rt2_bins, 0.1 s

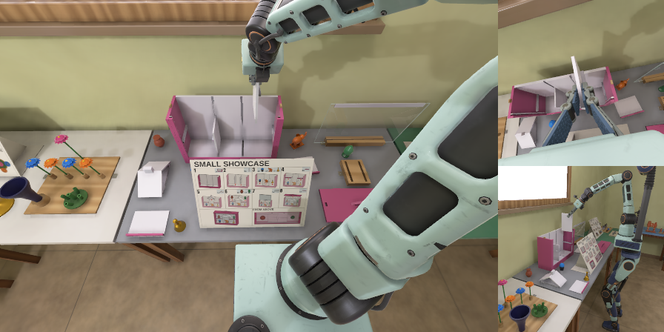R 568 103 440, 63 3 -78, 5 -100 0, 7. Base. Camera -9 135 811, 56 -1 -83, -1 -100 0

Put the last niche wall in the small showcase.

0 123 135 112 127 126 132 255 128 128 128
